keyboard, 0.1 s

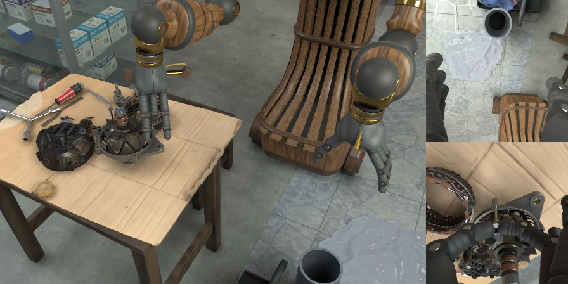R -166 638 792, -10 99 -5, 31 -2 -95, 3, tips 0 -12 130, 23 84 143, 0 9 131, -23 78 145. L 288 664 631, 0 100 0, -88 0 48, 126, tips 0 76 145, 23 -74 147, 0 -74 147, -23 -74 147. Camera 1242, -1 68 74, 100 2 0

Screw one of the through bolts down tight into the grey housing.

R> r1 w1 x1 thumb 0 -3 1 middle 0 4 2
